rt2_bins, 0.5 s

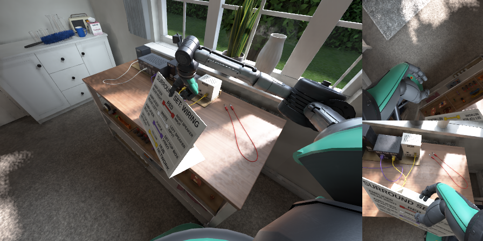R 550 -220 260, 30 47 -83, 7 -88 -47, 42, tips 15 19 124, 24 75 126, 6 75 126, -10 40 66, -21 39 60. L 467 314 333, 32 -59 -74, 26 -70 66, 22, tips 15 -28 125, 24 -65 126, 6 -65 126, -10 -40 66, -21 -39 59. Base. Head -24 43. Camera 98 -33 619, 63 -29 -72, -40 -92 2

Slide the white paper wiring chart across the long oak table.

0 128 131 123 128 128 128 158 128 131 128 128 125 128 128 126 128 128 128 128 128 128 128 128 128 128 128 128 128 195 128 128 128 128 128 128 128 128 128 128 128 128 128 128 128 128 128 128 128 128
